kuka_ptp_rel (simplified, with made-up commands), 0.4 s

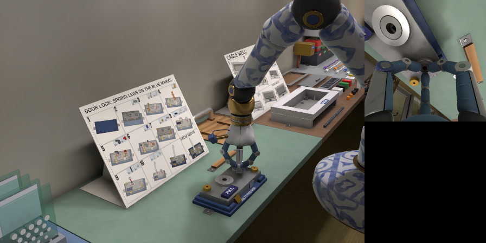R joints -43 41 -48 121 50 39 34, 447 21 861, 0 -1 -100, 28 -96 1, 16, tips 0 -18 131, 12 7 131, -13 8 131. Torso joints 549. Base. Camera 136 1042 1426, 41 -84 -36, -90 -43 -2

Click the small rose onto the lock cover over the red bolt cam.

PTP_REL {A1 0.76, A2 0.72, A3 0.93, A4 -0.17, A5 0.79, A6 -0.58, A7 -0.61}
GRIP(11.1)
SET_thumb({thumb_x 0.0, thumb_y 1.0, thumb_z -0.7})
SET_index({index_x -2.2, index_y -1.4, index_z -1.2})
SET_middle({middle_x 2.8, middle_y -1.9, middle_z -1.0})
